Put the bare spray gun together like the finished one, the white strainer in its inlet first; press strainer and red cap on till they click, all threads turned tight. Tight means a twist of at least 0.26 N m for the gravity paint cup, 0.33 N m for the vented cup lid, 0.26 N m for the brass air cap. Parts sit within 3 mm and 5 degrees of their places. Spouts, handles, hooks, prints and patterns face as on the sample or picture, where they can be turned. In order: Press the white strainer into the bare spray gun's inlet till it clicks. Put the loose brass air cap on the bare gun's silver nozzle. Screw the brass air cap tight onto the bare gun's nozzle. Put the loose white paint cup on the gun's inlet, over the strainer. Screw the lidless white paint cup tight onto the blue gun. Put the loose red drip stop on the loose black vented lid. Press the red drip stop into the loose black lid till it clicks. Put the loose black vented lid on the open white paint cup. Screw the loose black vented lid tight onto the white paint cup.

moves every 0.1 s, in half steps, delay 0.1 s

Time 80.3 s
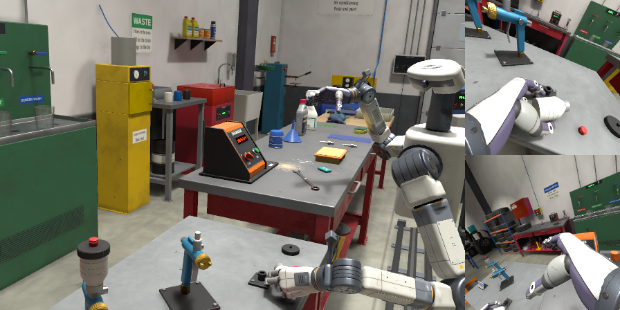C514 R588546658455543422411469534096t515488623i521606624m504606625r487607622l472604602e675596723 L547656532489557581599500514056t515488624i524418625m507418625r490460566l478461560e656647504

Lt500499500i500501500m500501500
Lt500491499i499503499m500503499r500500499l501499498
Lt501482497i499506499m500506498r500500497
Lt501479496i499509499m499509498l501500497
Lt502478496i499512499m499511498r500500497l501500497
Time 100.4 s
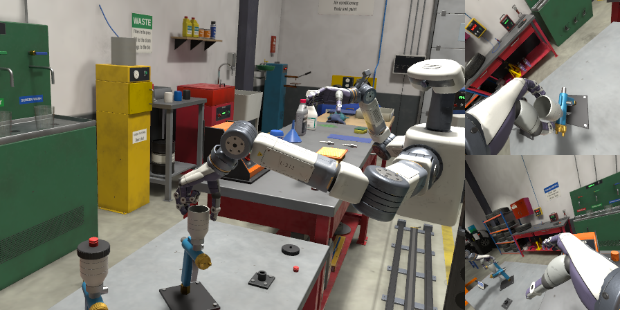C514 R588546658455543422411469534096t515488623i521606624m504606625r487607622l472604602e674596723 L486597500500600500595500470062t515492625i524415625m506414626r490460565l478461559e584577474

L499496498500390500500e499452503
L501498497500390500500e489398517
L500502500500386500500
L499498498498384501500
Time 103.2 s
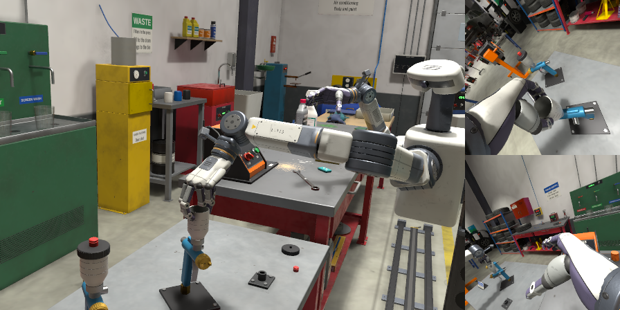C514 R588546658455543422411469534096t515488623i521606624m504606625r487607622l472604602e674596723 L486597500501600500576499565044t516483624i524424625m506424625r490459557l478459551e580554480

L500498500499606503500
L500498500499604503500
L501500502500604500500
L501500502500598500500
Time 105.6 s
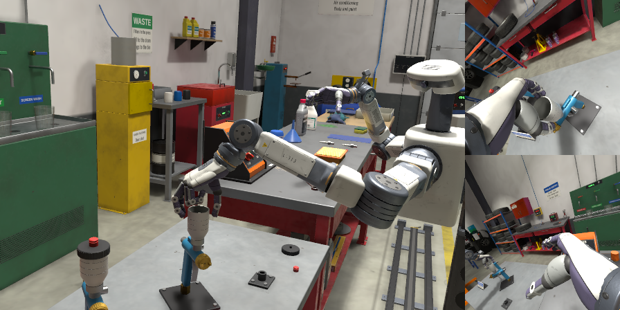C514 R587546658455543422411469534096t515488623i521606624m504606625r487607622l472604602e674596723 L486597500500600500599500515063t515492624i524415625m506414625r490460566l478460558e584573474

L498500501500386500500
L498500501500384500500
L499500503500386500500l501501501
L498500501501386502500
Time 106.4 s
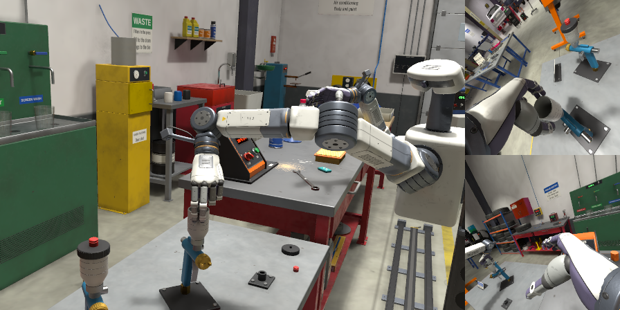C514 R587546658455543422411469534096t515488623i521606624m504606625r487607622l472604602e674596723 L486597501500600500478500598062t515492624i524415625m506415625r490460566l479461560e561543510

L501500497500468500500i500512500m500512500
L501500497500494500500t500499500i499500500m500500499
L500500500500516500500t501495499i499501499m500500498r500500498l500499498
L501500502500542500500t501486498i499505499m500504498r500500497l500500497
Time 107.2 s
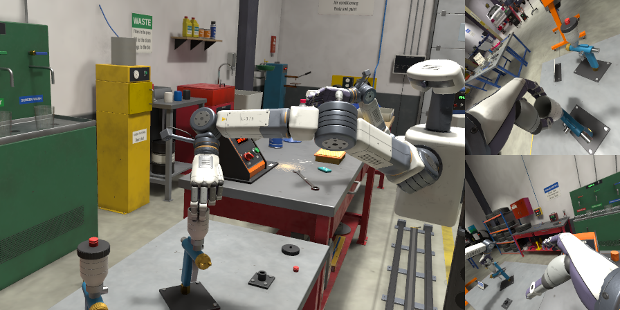C514 R588546658455543422411469534096t515488623i521606624m504606625r487607622l472604602e674596723 L486597500500600500500500600045t516482624i524422625m506422624r490460563l479461556e566542502

L502498499500614500500r500500497l500500498
L500500500501614502500t500479496i498511499m500510498l500500498
L500500500501614502500
L502500499500610500500i498511498r500499498l500499498
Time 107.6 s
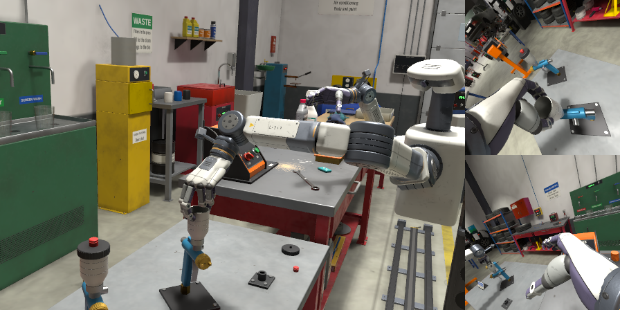C514 R588546658455543422411469534096t515488623i521606624m504606625r487607622l472604602e674596723 L486597500501600500572500569044t516483624i524423625m506424625r490460559l479461554e580550481

L500500500500606500500
L500500500500602500500
L500500500500596500500i499512498r499499499l500499499e494556502
L502502499500590500500
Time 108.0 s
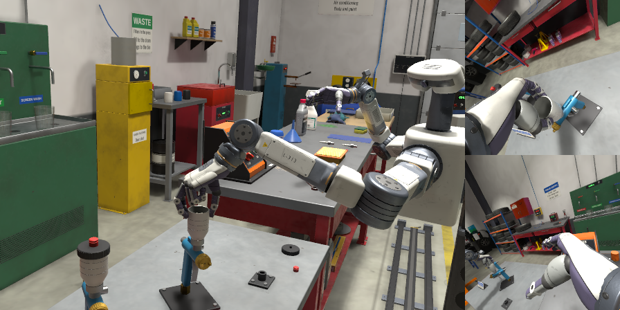C514 R588546658455543422411469534096t515488623i521606624m504606625r487607622l472604602e674596723 L486597500500600500600500501044t515483624i524423625m505424625r491459557l479460552e583578474

L502502499500586500500e506416500
L501500497500580500500r500499499l500499499
L499500498497580499500
L499500498500574500500
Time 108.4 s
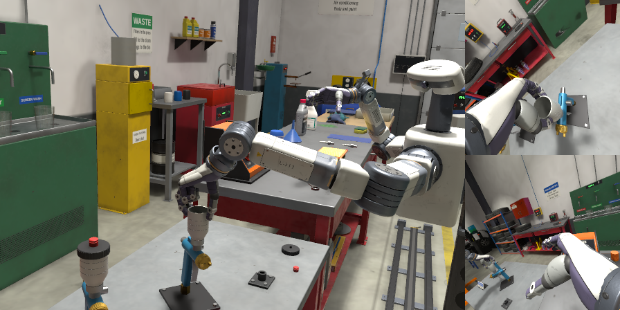C514 R588546658455543422411469534096t515488623i521606624m504606625r487607622l472604602e674596723 L486598500500600500583500444044t515482624i524423625m505423625r490458557l478459551e584566475

L500500500500564500500t500489498i499507499m500506498
L501500502500546500500t499499500i500501500m500501500
L501500502500526500500t499502500i500498500m500498500l500500501
L500500500500512500500t499503500i500496500m500496500
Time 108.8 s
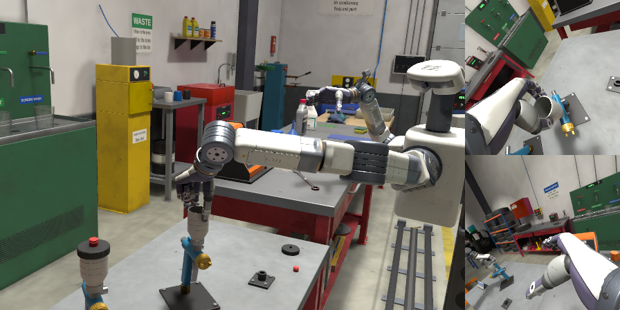C514 R588546658455543422411469534096t515488623i521606624m504606625r487607622l472604602e674596723 L486597500500600500549500413047t515484625i524423625m505423625r490458556l478458550e575556484

L500500500t499508500i500491500m500491500r500501502l500501502
Lt500509500m501491500r500501504l500501502
Lt500506500i500496500m501496500l501502505
L500500500500498500500t500501500r500501506l501501503
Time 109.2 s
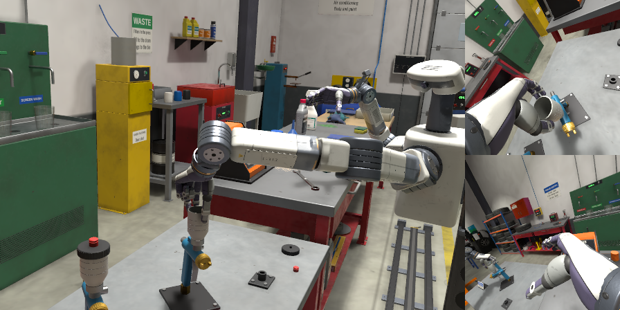C514 R588546658455543422411469534096t515488623i521606624m504606625r487607622l472604602e674596723 L486597500500600500546500411061t515491625i524415626m505415625r490459558l478459552e574556485

L500500500500492500500i499501500r500501505
L502500499500482500500t500499500r500501505l501501503
L501500497499462498500r500500502
L501502497499442498500r500500502
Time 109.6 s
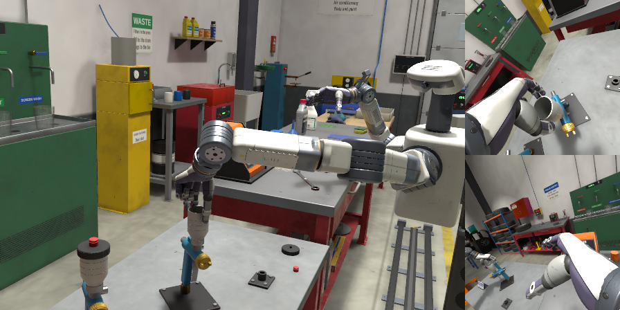C514 R588546658455543422411469534096t515488623i521606624m504606625r487607622l472604602e674596723 L486597500500600500554500416062t515492625i524415626m506415625r490460565l479461557e578558481

L502502499500430500500l500500502e541564452
L501500502501424502500
L499500503501418502500
L497500503500408500500
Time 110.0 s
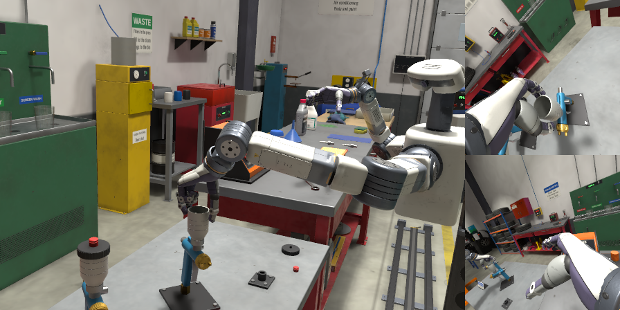C514 R588546658455543422411469534096t515488623i521606624m504606625r487607622l472604602e675596723 L487598500500600500587500452062t515492625i523415626m506415625r490460566l479461559e584574474

L498498501500398500500
L499496498498394501500
L501498497498392501500e498396507
L501498497499390498500
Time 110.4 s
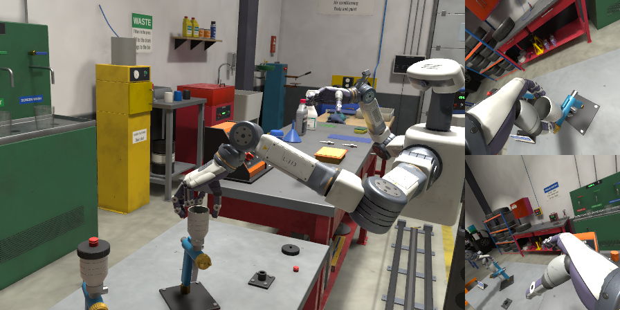C514 R588546658455543422411469534096t515488623i521606624m504606625r487607622l472604602e675596723 L486597500500600500598500520062t515492625i523415626m506415625r490460566l479461559e584569474

L500500500500388500500
L497500503500388500500
L497500503500388500500
L496500501500388500500
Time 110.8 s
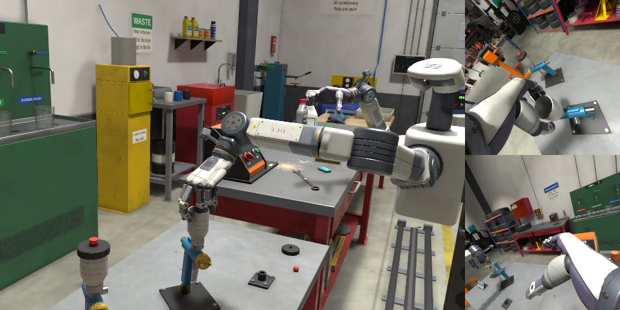C514 R588546658455543422411469534096t515488623i521606624m504606625r487607622l472604602e675596723 L487597500500600500563500578062t515492625i523415626m506415625r490460566l479461559e578548484

L498500501500390500500
L498500501500402500500
L500500500500422500500t500496500i500504500m500505500
L500500500500446500500t500489500i500511500m500512500
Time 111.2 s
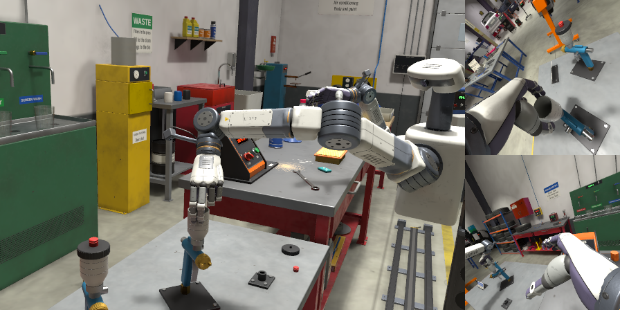C514 R588546658455543422411469534096t515488623i521606624m504606625r487607622l472604602e675596723 L486597500500600500485500599062t515492625i523415626m506415625r490460566l479461559e562542508

L502500499500468500500t500489500i500511500m500512500
L501500497500492500500t500491500i500505500m500505500
L500500500500514500500t500499499i500501499m500501499
L500500500500538500500t501490498i499504499m500505498r500500497l500500498
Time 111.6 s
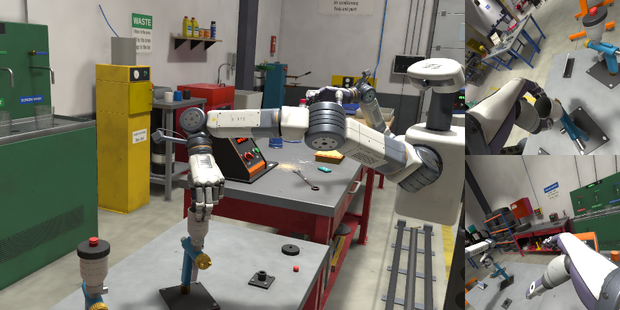C514 R588546658455543422411469534096t515488623i521606624m504606625r487607622l472604602e675596723 L486597500500600500467500595047t515484625i524423626m506423626r490460566l479461559e560543511

L500500500500560500500t501482496i499509498m500509497l501500497
L502498499500584500500t501481497i499510499m500510498r500500497
L502498499500604500500t501480496i499512498m500513497r500500497l501499497
L502498499501614502500t500479496r500500497
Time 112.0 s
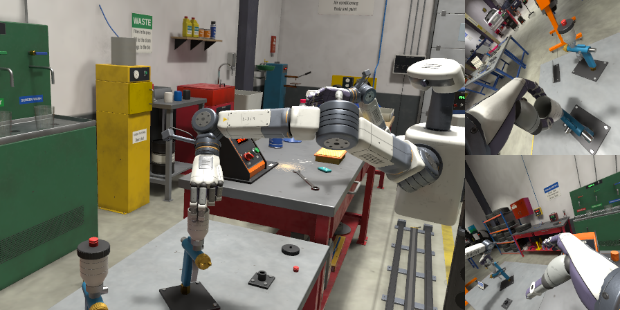C514 R588546658455543422411469534096t515488623i521606624m504606625r487607622l472604602e675596723 L486598500500600500505500600045t516483624i523423625m506423625r490460563l479461557e567541501

L502498499501616502500r500500497l500500498
L502498499500614500500r500500497l500500498
L502498499500616500500
L501498497500610500500r500499497l500499498
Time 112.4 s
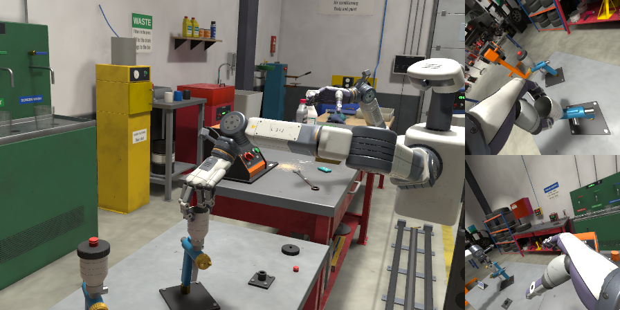C514 R587546658455543422411469534096t515488623i521606624m504606625r487607622l472604602e675596723 L486598500500600500576500566044t516483624i523424625m506424625r490460560l479460554e581552480

L500498500501604502500
L500500500500596500500
L500500500500588500500r499499499l500499499
L502500499500582500500
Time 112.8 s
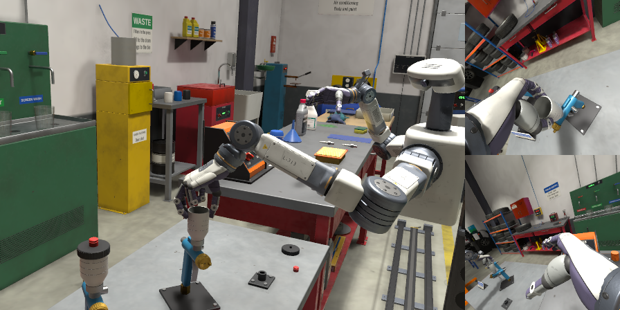C514 R587546658455543422411469534096t515488623i521606624m504606625r487607622l472604602e675596723 L486598500500600500600500497044t515483624i523424625m506424625r490459557l479459552e583579474

L502500499500580500500e510412498
Re498500501 L501500497500578500500r500499499
L500500500498578501500
L499498498500576500500
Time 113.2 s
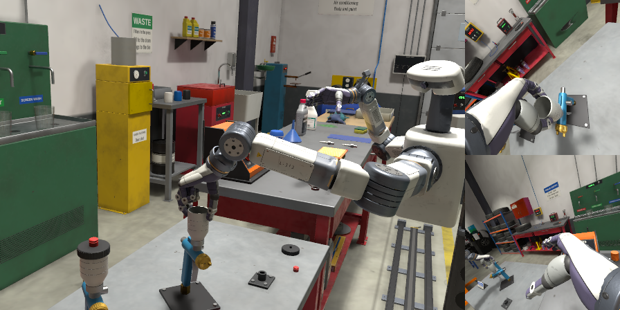C514 R588546658455543422411469534096t515488623i521606624m504606625r487607622l472604602e674596723 L486598500500600500579499439044t515482624i523424625m506423625r490458556l478459551e582562476

L499500498500574500500t500481496i499510498m500511497r500499499
L498500501500560500500t500492499i500505500m500505499
L501500502500540500500t499501500i500499500m500499500r500501500
L501500502500520500500t499502500i500497500m500497500r500501500
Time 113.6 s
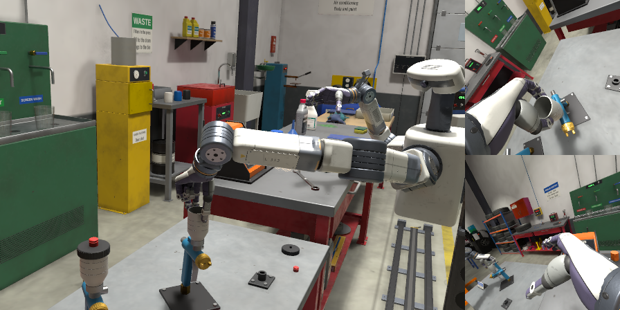C514 R588546658455543422411469534096t515488623i521606624m504606625r487607622l472604602e675596723 L486598500500600500544500410045t516484624i524423625m507423625r490457556l478459551e573555486

Lt499504500i500495500m500495500
L500500500499496498500t499508500i500491500m500492500r500500503l500501502
L500500500499486498500t499508500i500494500m500494500r500501504l500501503
L501502497499466498500t500505500r500501507
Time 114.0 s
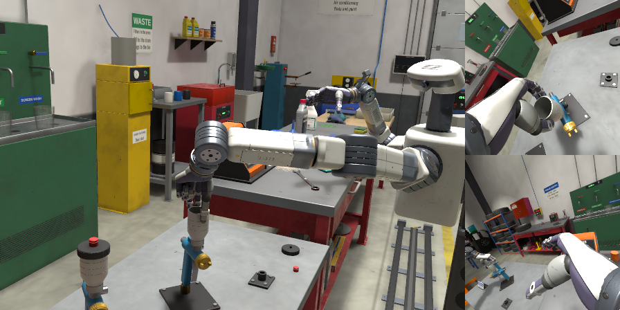C514 R588546658455543422411469534096t515488623i521606624m504606625r487607622l472604602e675596723 L486598500500600500541500409059t515490625i524416625m507416625r490458558l478459552e573555486

L503502497500444500500t500501500l501501505
L504502499500430500500t500499500r500500504e552554441
L503500501500422500500r500500502l501501504
L499500503500418500500r500500502l500500502
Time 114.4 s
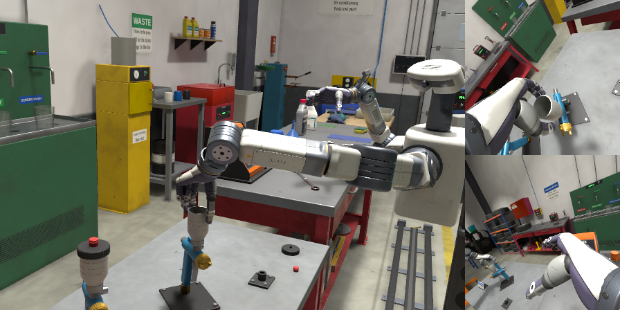C514 R588546658455543422411469534096t515488623i521606624m504606625r487607622l472604602e675596723 L487598500501600500573499432063t515492625i524415625m507415625r490459564l479460558e583565475

L497500503501412502500
L496498501499404503500l500500501
L497496499498398501500
L501496497500394500500
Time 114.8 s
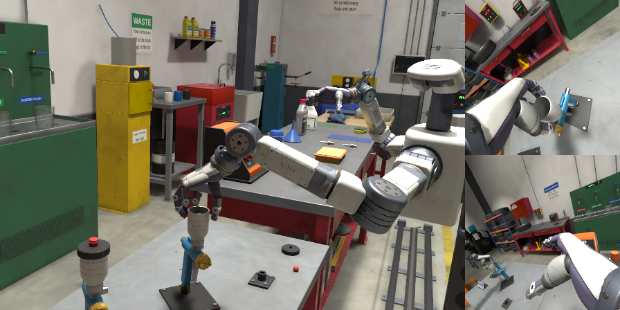C514 R587546658455543422411469534096t515488623i521606624m504606625r487607622l472604602e675596723 L486598501500600500599500489063t515492625i524415625m507415625r490459566l479461559e584578474

L501498497500394500500e498384511
L502500499500392500500
L499500503500388500500
L496500501500386500500
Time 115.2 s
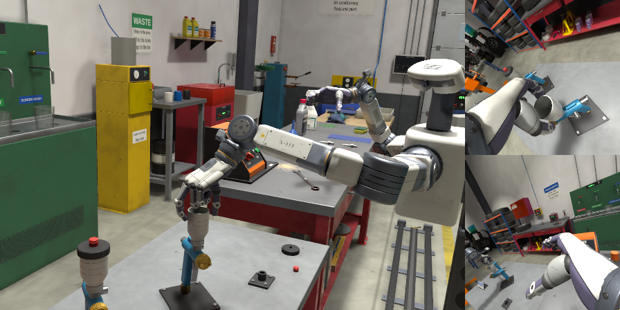C514 R588546658455543422411469534096t515488623i521606624m504606625r487607622l472604602e675596723 L487598500500600500580500560063t515492625i524415625m507415625r490459566l479461560e580553480

L496500501500386500500
L498500501500386500500
L498500501500390500500
L498500501500408500500
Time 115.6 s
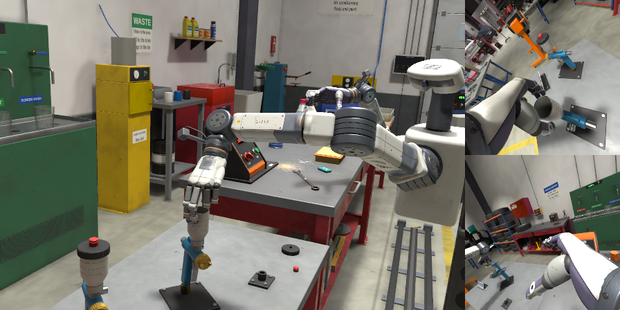C514 R588546658455543422411469534096t515488623i521606624m504606625r487607622l472604602e675596723 L486598500500600500521500598063t515492625i524415625m507415625r490459566l479461560e570542496

L501500502500430500500t500491500i500510500m500510500
L502500499500454500500t500488500i500513500m500512500
L501500497500474500500t500489500m500511500
L500500500500488500500t500501500i499500500m500501500
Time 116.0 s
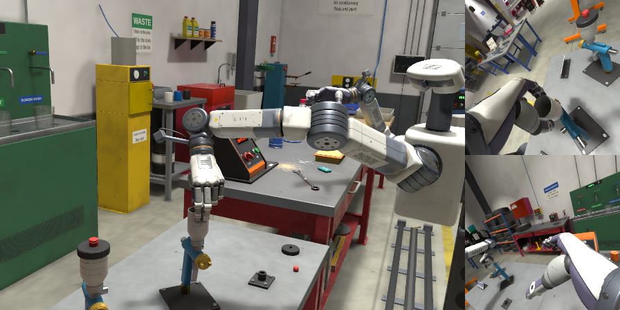C514 R587546658455543422411469534096t515488623i521606624m504606625r487607622l472604602e675596723 L486598500500600500469500595049t515485625i524422625m507421626r490459566l479461560e560543511

Lt501494499i499502500m499502499r500500499l500500499
Lt502485497i499506499m499506497r500500497l500500497
Lt502480496i499510498m499510497l501500497
Lt501481496i499511498m500511497r500500497
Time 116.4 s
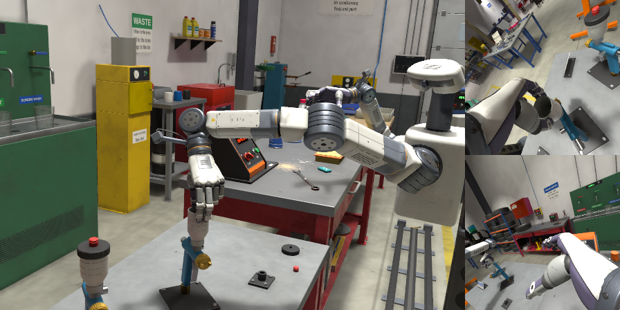C514 R588546658455543422411469534096t515488623i521606624m504606625r487607622l472604602e675596723 L486598500500600500464500593046t515483624i524422626m506422625r490459565l478461558e559544513

L500498500500508500500t502478495i499513498m500512497r500500497l501499498
L500498500500516500500t502474494i499516497m500515496l500500498
L500498500500534500500m500516496r500500497l500500498
L499498498500552500500i498516497m500515496l500500498
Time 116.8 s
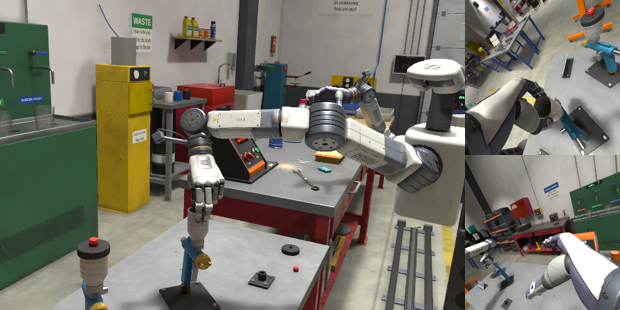C514 R588546658455543422411469534096t515488623i521606624m504606625r487607622l472604602e675596723 L486598500500600500471500596044t515482624i524423625m506424625r490460561l479460555e561543509

L499498498500574500500r500499497l500499498
L500498500500590500500e562496416
L500498500500600500500
L500498500500602500500t502473493r499499498l500499498
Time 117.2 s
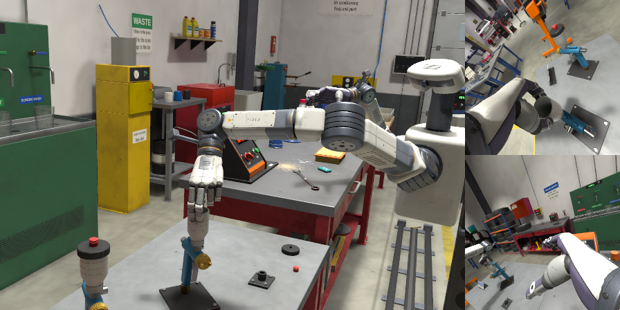C514 R588546658455543422411469534096t515488623i521606624m504606625r487607622l472604602e675596723 L486598500500600500517500599044t515483624i524424625m506424625r490459558l479460553e569541498

L500498500501602502500
L500498500501604502500
L502498499500602500500
L502498499500602500500
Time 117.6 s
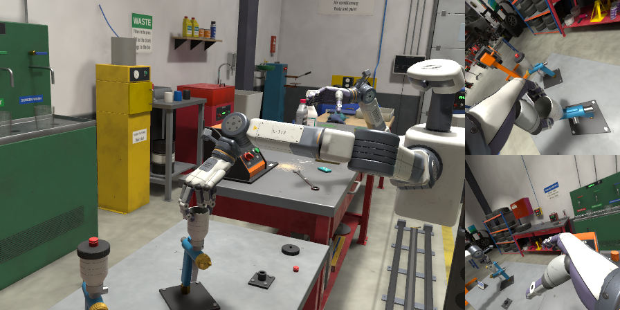C514 R588546658455543422411469534096t515488623i521606624m504606625r487607622l472604602e675596723 L486598500500600500579500562044t515483624i524424625m506425625r490458556l478459551e581554479

L501498502500604500500
L501498502500602500500t500473493r500499500
L501500502498594501500
L503500501498582501500e509446495
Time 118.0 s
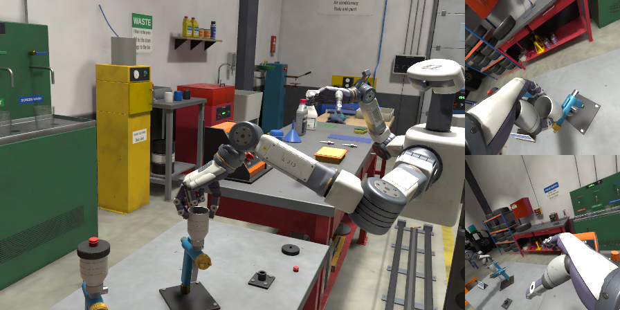C514 R587546658455543422411469534096t515488623i521606624m504606625r487607622l472604602e675596723 L486598500501600501600499494044t515483624i524424625m506424625r490458556l478459551e583580474

L502500499500576500500
L502500499500574500500
L503498501500574500500t497474493
L501498504500564500500
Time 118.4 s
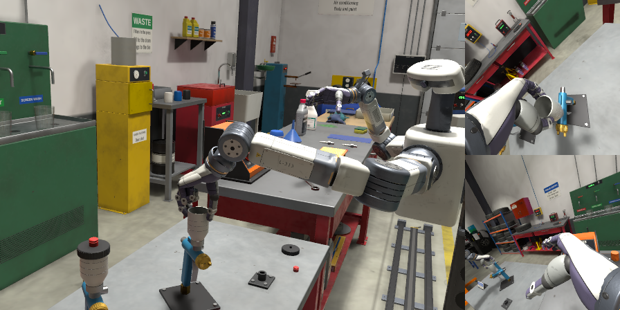C514 R588546658455543422411469534096t515488623i521606624m504606625r487607622l472604602e675596723 L486598500500600500578500438044t519482624i523423625m505425625r490457556l478459551e582561476

L501498504500556500500t492475494i500517497
L507498506500544500500t488474493m502510497
L507498508500534500500t485474493
L510498509499522498500
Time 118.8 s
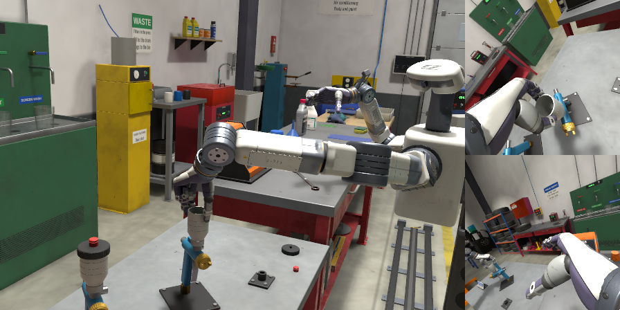C514 R587546658455543422411469534096t515488623i521606624m504606625r487607622l472604602e674596723 L485598499499600500555501416042t526482624i521422625m504428625r490457556l478459551e576556483

Lt481474493
hold
hold
Lt493486498i501510499m501504499
L512498508t499499500i500501500m500501500
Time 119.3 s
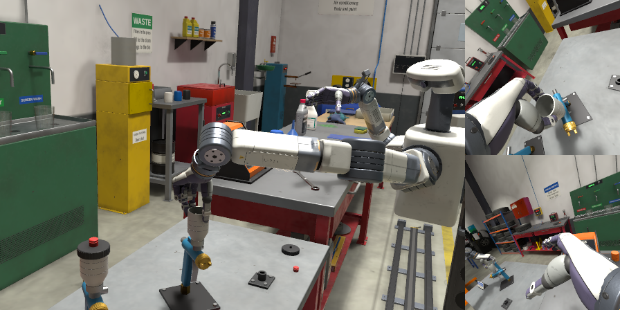C514 R587546658455543422411469534096t515488623i521606624m504606625r487607622l472604602e674596723 L485598499499600500552501415042t526482624i521422625m504428625r490457556l478459551e575556483

Lt500502500i500498500m500498500
Lt499504500i500496500m500496500
Lt497509500i500491500m501488500r500501502l500501501
Lt493510500i502491500m502486500l500501503
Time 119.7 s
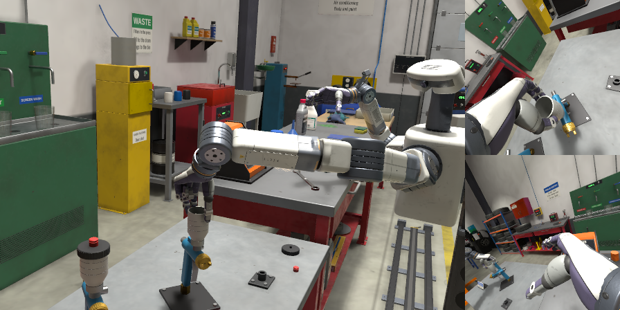C514 R588546658455543422411469534096t515488623i521606624m504606625r487607622l472604602e675596723 L486598500499600500549501413049t526485624i521419626m504424625r490457556l478459551e575556484

Lt492507500i502497500m502489500r500502506
Lt493502500i502500500m502496500r500501504l501501505
Lt496500500m501501500
Lt497499500r500500502l500500503
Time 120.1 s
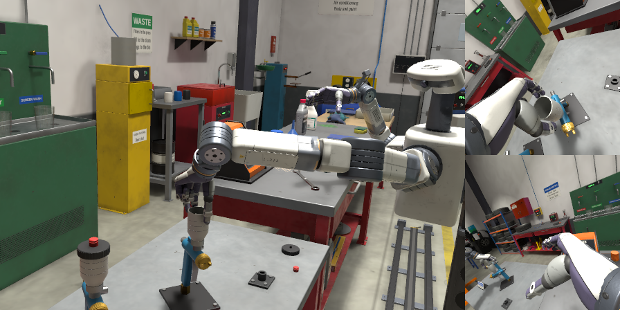C514 R588546658455543422411469534096t515488623i521606624m504606625r487607622l472604602e675596723 L486598500500600500548500412066t517493624i523413626m506413625r490459562l479460556e575556484

L500486500r500500502l500500502
L500466500i501500500r500500502
L509454507500504504500r500500502l501500501
L526460522497512510500r500500502l501500501
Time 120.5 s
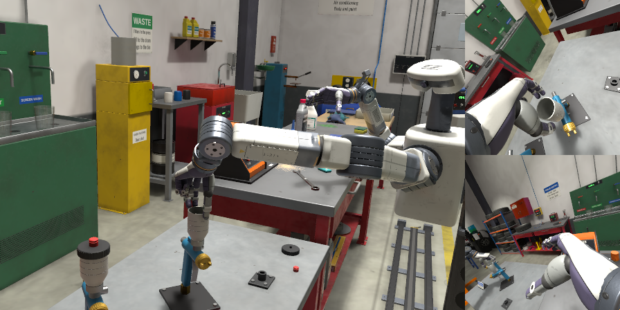C514 R587546658455543422411469534096t515488623i521606624m504606625r487607622l472604602e675596723 L487592500499600500548500412065t515493624i524413626m506414625r490459564l478460558e575554484

L547482538497518514500t500489500i500510500m500511500r500500502l501501501
L566510554496524519500t500487500i500511500m500512500e549608438
L575532567497530520500t500488500i500511500m500512500l500500501e535664452
L576542569495532521500t500491500e515672483
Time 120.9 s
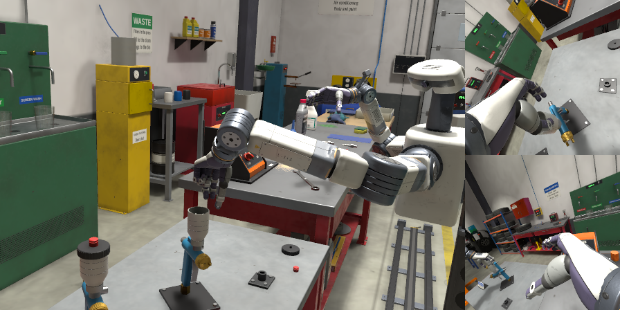C514 R588546658455543422411469534096t515488623i521606624m504606625r487607622l472604602e674596723 L498593511486599499532503405042t515481624i524424626m506425625r490459566l479461559e584573474

L575548567492534518500t500498500i500506500m500505500e511652506
L578552562491534514500t500498500i500505500m500504500e519616510
L578556562490534512500i500502500m500502500e521590511
L578562562490536508500t500490498i499505498m500505498r500500499l500500498
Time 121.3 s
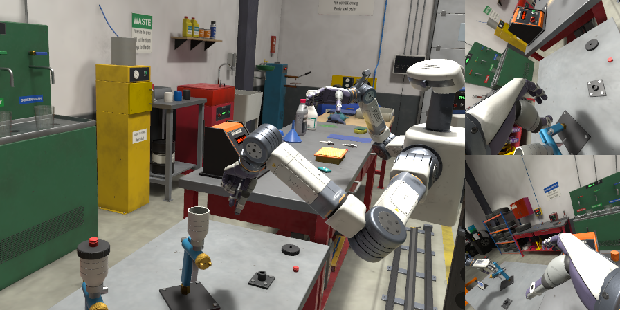C514 R588546658455543422411469534096t515488623i521606624m504606625r487607622l472604602e675596723 L514603524473596497509500400033t515478624i524430626m506430625r490459566l479461560e587600475

L575564561491536504500t500497499i500503499m500502499r500501500l500500499
L572566560490536497500t501490498i499506499m500505499r500500498l500500498
L574568559490536495500t500503501i500498501m500498501r500500501l500500501
L571566556491536493500
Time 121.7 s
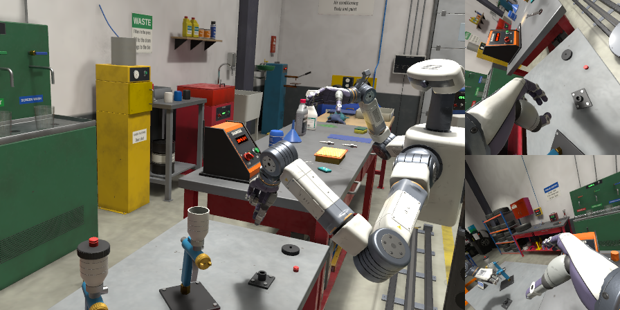C514 R588546658455543422411469534096t515488623i521606624m504606625r487607622l472604602e675596723 L529616536471596497484492402021t516470623i523434625m506434624r490460565l478461558e592610477

L570566554491534488500
L568568553494534485500
L565572552495532482500
L565574552497532480500t500501500
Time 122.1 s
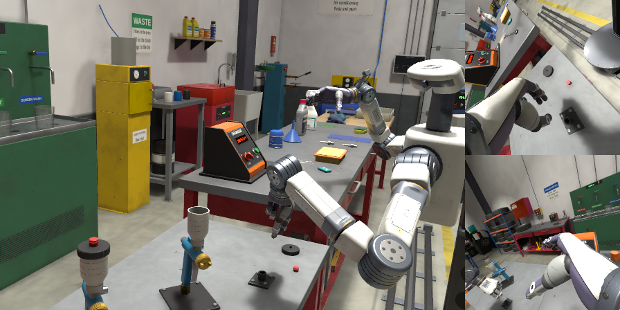C514 R588546658455543422411469534096t515488623i521606624m504606625r487607622l472604602e675596723 L543631547480598498460490409029t515475624i523431625m506431625r490460566l478461560e593613477

L563574546498530477500
L559576542500528477500
L547572533502524478500
L532562522502518482500
